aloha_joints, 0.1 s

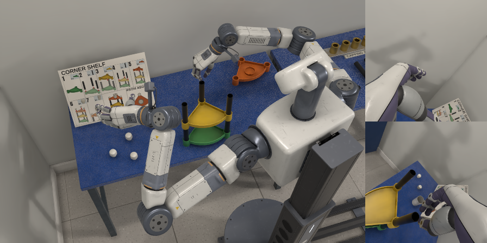R joints 82 20 -73 91 88 -66 -19, 539 66 350, 11 1 -99, 9 100 2, 9, tips 15 34 124, 23 59 125, 6 59 125, -10 41 66, -21 39 59. L joints -18 76 75 134 54 -100 115, 394 500 617, 89 -9 -45, -11 -99 -3, 96, tips 15 12 123, 21 -106 124, 4 -106 125, -13 -107 122, -28 -104 102. Torso joints 726. Base. Camera -434 703 1632, 51 -28 -81, -52 -86 -3
[-0.317, 1.322, 1.303, 2.345, 0.949, -1.747, 2.000, 1.00, 0.015, 0.012, 0.123, 0.021, -0.106, 0.124, 0.004, -0.106, 0.125, -0.013, -0.107, 0.122, -0.028, -0.104, 0.102, 1.432, 0.352, -1.275, 1.589, 1.542, -1.150, -0.325, 0.10, 0.015, 0.034, 0.124, 0.023, 0.059, 0.125, 0.006, 0.059, 0.125, -0.010, 0.041, 0.066, -0.021, 0.039, 0.059, 0.726, 0.000, 0.000, 0.000]

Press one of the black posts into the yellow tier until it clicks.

[-0.317, 1.321, 1.303, 2.345, 0.949, -1.747, 2.000, 1.00, 0.015, 0.012, 0.123, 0.021, -0.106, 0.124, 0.004, -0.106, 0.125, -0.013, -0.107, 0.122, -0.028, -0.104, 0.102, 1.403, 0.353, -1.288, 1.591, 1.519, -1.128, -0.330, 0.10, 0.015, 0.034, 0.124, 0.023, 0.059, 0.125, 0.006, 0.059, 0.126, -0.010, 0.041, 0.066, -0.022, 0.039, 0.059, 0.726, 0.000, 0.000, 0.000]
